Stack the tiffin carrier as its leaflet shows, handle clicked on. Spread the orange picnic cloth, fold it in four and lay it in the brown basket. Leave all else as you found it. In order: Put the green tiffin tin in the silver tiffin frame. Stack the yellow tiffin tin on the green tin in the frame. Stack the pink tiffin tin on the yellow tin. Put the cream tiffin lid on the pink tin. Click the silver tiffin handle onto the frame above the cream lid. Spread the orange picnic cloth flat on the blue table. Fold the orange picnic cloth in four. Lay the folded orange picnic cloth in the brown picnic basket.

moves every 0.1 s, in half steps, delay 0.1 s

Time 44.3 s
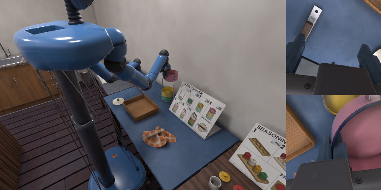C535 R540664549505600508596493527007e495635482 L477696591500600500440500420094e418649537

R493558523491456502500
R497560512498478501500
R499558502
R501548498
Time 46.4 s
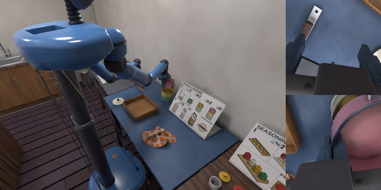C535 R538690554500600500581500558007e495631486 L477696591500600500440500420094e418649537

R500536500
R500544500
R500540500
R500530500
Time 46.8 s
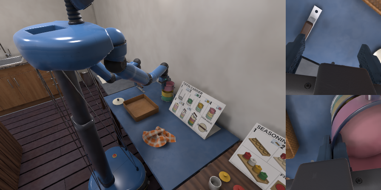C535 R538698554500600500581500558007e496630487 L477696591500600500440500420094e418649537

R500520500
hold
R498500499
hold
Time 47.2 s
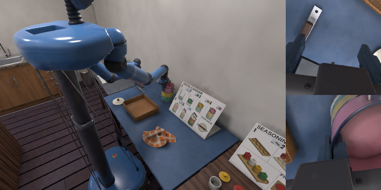C535 R538702554500600500581500558007e496630487 L477696591500600500440500420094e418649537

hold
R500500500500500500540 L462498487500498500500
R500500500500500500540 L422498474500496500500
R499500498500500500540 L400500465500494500500
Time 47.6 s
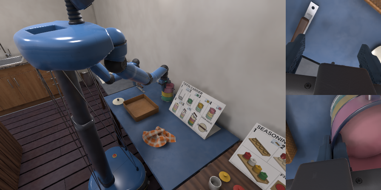C535 R538702554500600500581500559012e496629487 L469696588500600500441500419094e412653533

R499498498500500500540 L393498461500494500500
R500498500500500500540 L389498460500496500500
R500494500500500500540 L390500462499496502500
R500472500500500500539 L392500463499494502500
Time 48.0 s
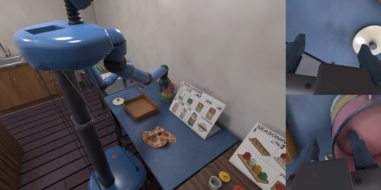C535 R538702554500600500581500559063e496629488 L448696581501600501444501417094e399659524

R501448498 L390500462502494501500
R495440496 L392498463502494499500
R486448490 L396498464502494501500
R469460477 L407498467
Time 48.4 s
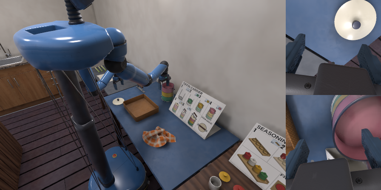C535 R537690553500600500581500559094e495632485 L421696573501600502448503414094e383662505

R454472464 L425500472499496502500
R449482460 L441500479
R452486463 L458500486499498502500
R462490473 L477500492
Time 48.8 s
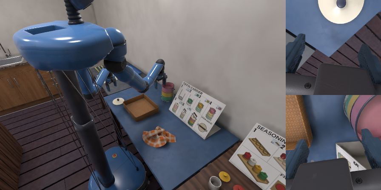C535 R527684545500600501581499559094e487642477 L408696568501600502450502413094e380662496

R476494483
R488498490
hold
hold
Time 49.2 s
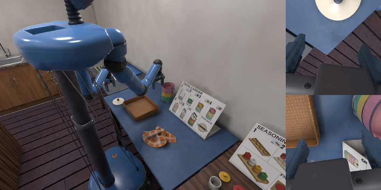C535 R523683543500600500581500559094e485644475 L407696568501600502450502413094e379661495

hold
hold
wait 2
L498500501
hold
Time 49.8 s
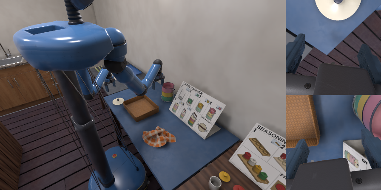C535 R523684543500600500581500559094e485644475 L407696568500600502450502413094e379661496

hold
hold
L515526492500500500462
L529554485
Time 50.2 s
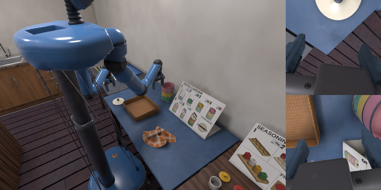C535 R523684543500600500581500559094e485644475 L407696568501600502450502413094e379661496

L539572480498500501500
L544578477
L543576479
L537572481
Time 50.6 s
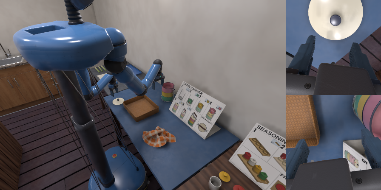C535 R523684543500600500581500559094e485644475 L416713563499600501450500413056e377661494

L525562486499500498500
L513550491
L507536498
L502524499500502500500
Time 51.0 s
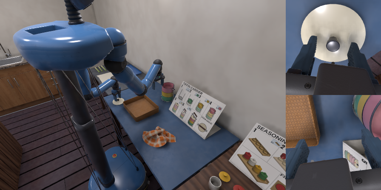C535 R523684543500600500581500559094e485644475 L421727561500600500451500413056e376661495

L500512500
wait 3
L500500500500500500460
L501500498500500500460
L501498498500500500460
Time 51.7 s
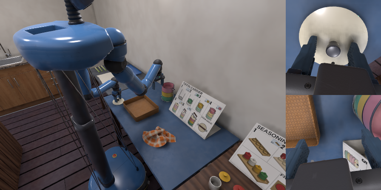C535 R523684543500600500581500559094e485644475 L421728561500600500450500413056e376661495

L500498500
L500500500500500500460
L500500500500500500472
hold
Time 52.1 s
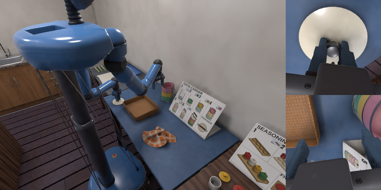C535 R523684543500600500581500559094e485644475 L421728561500600500450500413023e376661495

hold
L499486502
L501460504
L505438518501486496500
L510424538504462493500
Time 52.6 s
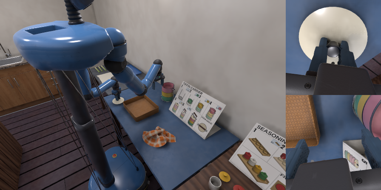C535 R523684543500600500581500559094e485644475 L421722562500600500451500413022e377661495

L513418556505444489500
L514418566506438487500
L515420573506436485500
L515418573506434485500
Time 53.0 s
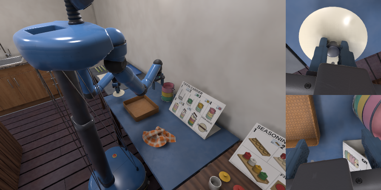C535 R523684543500600500581500559094e485644475 L424707573507600505486506401022e381662501

L515416573506432485500
L513418572506434485500
L513420572506436487500
L513422570506438487500
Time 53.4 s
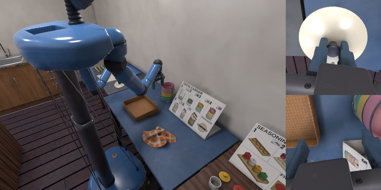C535 R523684543500600500581500559094e485644475 L427688589514598515537509408022e387662513

L511428563506442487500
L507438554505452489500
L507452541504462493500
L504464530504472495500
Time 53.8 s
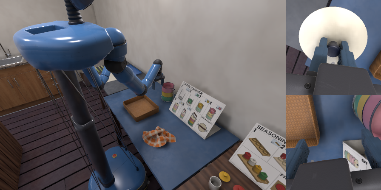C535 R523684543500600500581500559094e485644475 L430671604514596525576506435022e394658529

L503476520503482497500
hold
L500498500501498498500
hold
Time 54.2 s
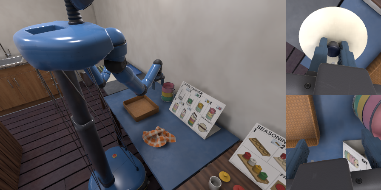C535 R523684543500600500581500559094e485644475 L431667608513595528583505444022e395657532

hold
B500500497
B500498487
B500494472
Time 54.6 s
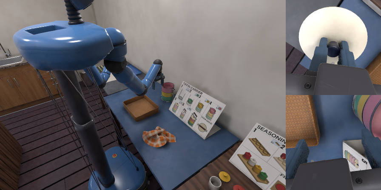C535 R524684543500600500581500558094e485644475 L431667608513595528583505444022e396657532

B499491458
B499488447
B498486438
B498485432
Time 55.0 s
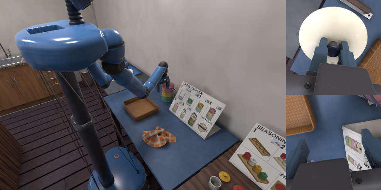C535 R536684526500600500588500548094e490644463 L452668601517595526575504435022e407657529

B498485429
B498485431
R496498501 B498486435
B499488442
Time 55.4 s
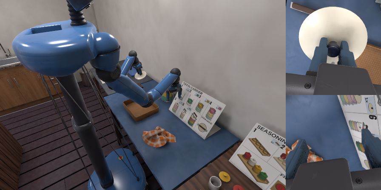C535 R552684490500600500596500528094e494644439 L487667582522595522560505420022e428657522

B499490452
B499493464
B500496478
hold
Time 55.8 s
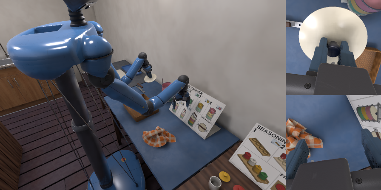C535 R559684464500600501599500513094e493644422 L508667564525595519547505412022e441657514

hold
hold
hold
hold
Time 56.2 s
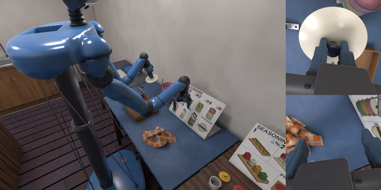C535 R559684462500600500599500512094e493644421 L509667564525595518546505411022e442657514

hold
hold
hold
hold
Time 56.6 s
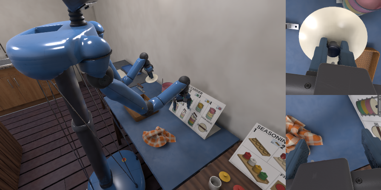C535 R559684462500600500599500512094e493644421 L510667563525595518546505411022e442657514

L533502501500524506500
L571504499501550513500
L594506498499562518500
L602508498498568522500
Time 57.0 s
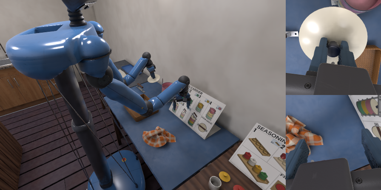C535 R559683462500600500599500512094e493644421 L517668563524596514528507404022e448655517

L604508500497570524500
L597508503495568526500
L582508503496562522500
L566512502498554516500
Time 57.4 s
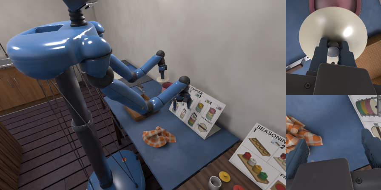C535 R560684462500600500599500512094e493644421 L540671563508600502475504403022e469641525

L544528500499534510500
L523544500
L508556500501502498500
L502558501501502498500
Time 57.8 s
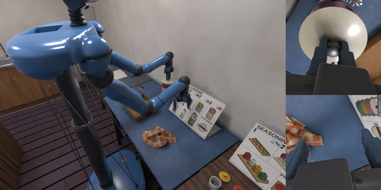C535 R559684462500600500599500512094e493644421 L551679563500600500450500413022e480631527

L498548499
L498532499
L498518499
hold
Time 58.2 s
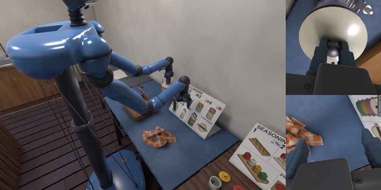C535 R559684462500600500599500512094e493644421 L550688563500600500450500414022e479632527

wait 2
L500502500500500500540
L500504500500500500540
L500504500500500500540
L500504500500500500540
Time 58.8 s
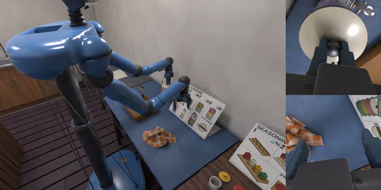C535 R559684462500600500599500512094e493644421 L550688563500600500450500414022e479631527

L500504500500500500540
L500496500500500500540
L500472500500500500540
L499446502500500500531
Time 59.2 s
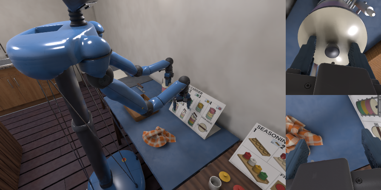C535 R559684462500600500599500512094e493644421 L550688563500600500450500414062e479631527

L495444505
L485458508
L466482524500504500500
L447502541500510500500
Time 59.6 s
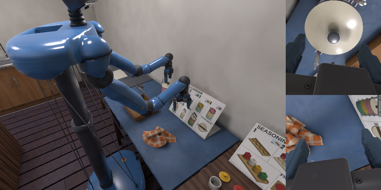C535 R559684462500600500599500512094e493644421 L548678565501600500449500414094e477633528

L426514554499512502500
L413518565499514502500
L408520567500514500500
L406518567500514500500
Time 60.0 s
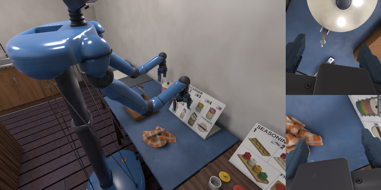C535 R559684462500600500599500512094e493644421 L532681578500600500441500419094e466639533

L406518567500514500500
L408518567502514501500
L409520565501514502500
L409520565499514502500
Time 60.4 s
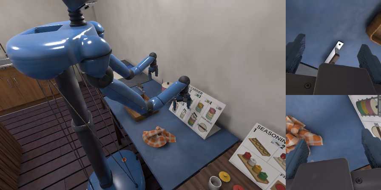C535 R559684462500600500599500512094e493644421 L511685593500600500432500427094e456643537

L408520567500514500500
L408518567502514501500
L408518567502514501500
L408518567500514500500
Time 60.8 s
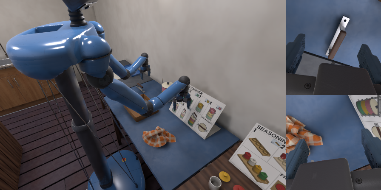C535 R559684462500600500599500512094e493644421 L491690609500600500424500435094e447644543

L410518566499514502500
L413516565502514501500
L421516557502514501500
L432512549500510500500
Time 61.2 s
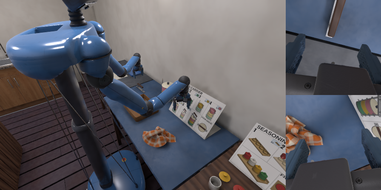C535 R559684462500600500599500512094e493644421 L471694624500600500418500443094e440640551

L447510539500508500500
L461506528502506501500
L480502513
L495500503
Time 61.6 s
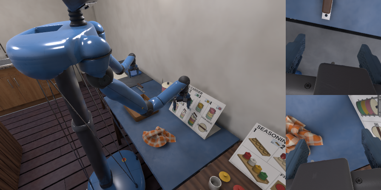C535 R559684462500600500599500512094e493644421 L461696632500600500414500448094e437638555

hold
L500498500
hold
hold
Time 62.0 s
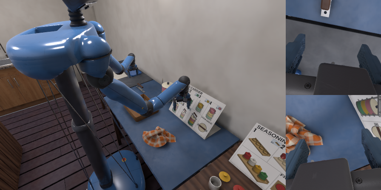C535 R559684462500600500599500512094e493644421 L461696632500600500415500448094e437638555

hold
L502500499
hold
hold
hold
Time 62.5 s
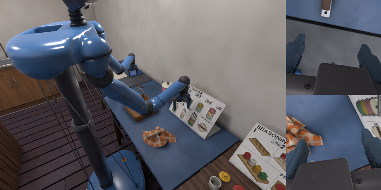C535 R559684462500600500599500512094e493644421 L461696632500600500415500448094e437638555

L520520481500502500462
L540542462
L554556449
L559562446
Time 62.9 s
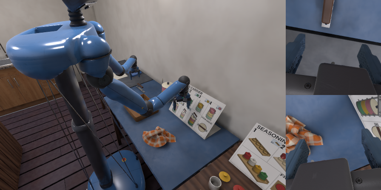C535 R559684462500600500599500512094e493644421 L467702626500600500414500449094e438640552

L554564449
L545562459
L528560475
L512556487
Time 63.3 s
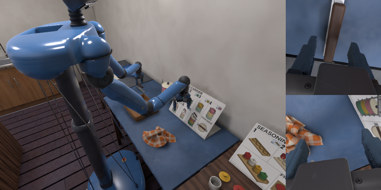C535 R559684462500600500599500512094e493644421 L478717616500600500414500449056e442644546

L504542495
L501528498
L500512500
hold
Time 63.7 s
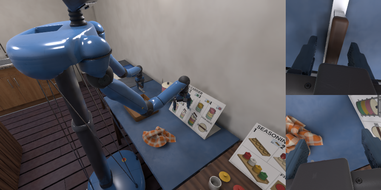C535 R559684462500600500599500512094e493644421 L479725615500600500414500449056e444642547

L500500500
hold
hold
L500498500500500500460
L500498500500500500460
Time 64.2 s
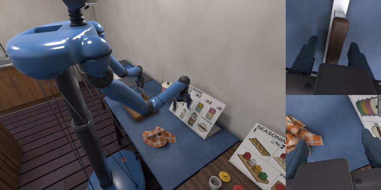C535 R559684462500600500599500512094e493644421 L479725615500600500414500449056e444642547

L500500500500500500460
hold
L500500500500500500460
L500498500500500500471
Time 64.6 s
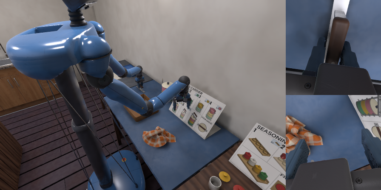C535 R559684462500600500599500512094e493644421 L479725615500600500414500449024e444642547

hold
hold
L500494500
L501472498
L508446494500498500500
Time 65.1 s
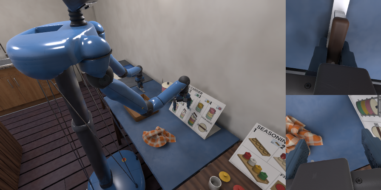C535 R559684462500600500599500512094e493644421 L479723615500600500414500449024e444643546

L528428483501488498500
L546420471502476494500
L558418463502470492500
L566418458502468492500
